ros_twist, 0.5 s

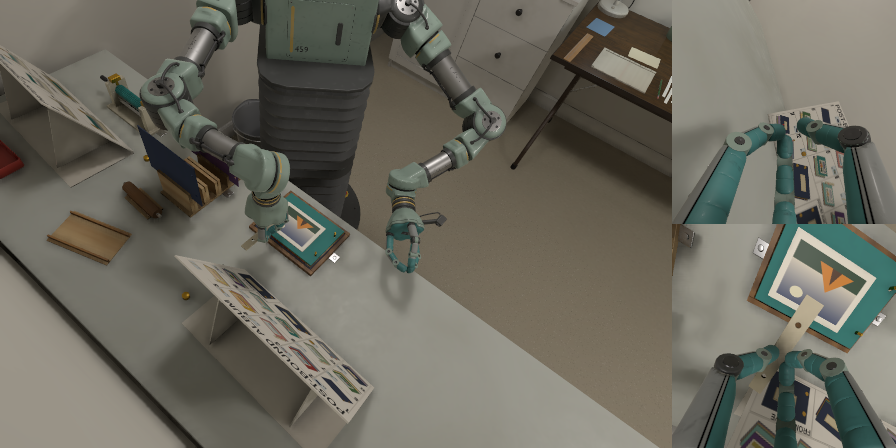R 557 -119 113, -9 -1 -100, 69 72 -7, 7, tips 0 -15 148, 5 7 145, -7 8 144. L 651 212 111, 99 -8 -8, 9 13 99, 11, tips 0 25 146, 7 -3 146, -7 -3 146. Base. Camera 1113 -89 968, -55 13 -82, 5 99 12

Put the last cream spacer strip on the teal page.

right_twist: {linear: {x: -0.007, y: 0.212, z: -0.041}, angular: {x: 0.01, y: -0.12, z: 0.05}}
right_gripper: {position: 0.000}
right_thumb: {thumb_x: 0.000, thumb_y: 0.000, thumb_z: 0.000}
right_index: {index_x: 0.000, index_y: 0.000, index_z: 0.000}
right_middle: {middle_x: 0.000, middle_y: 0.000, middle_z: 0.000}
left_twist: {linear: {x: 0.000, y: 0.001, z: 0.000}, angular: {x: 0.00, y: 0.00, z: 0.00}}
left_gripper: {position: 0.009}
left_thumb: {thumb_x: 0.000, thumb_y: 0.000, thumb_z: 0.000}
left_index: {index_x: 0.000, index_y: 0.000, index_z: 0.000}
left_middle: {middle_x: 0.000, middle_y: 0.000, middle_z: 0.000}
cmd_vel: {linear: {x: 0.000, y: 0.000}, angular: {z: 0.000}}
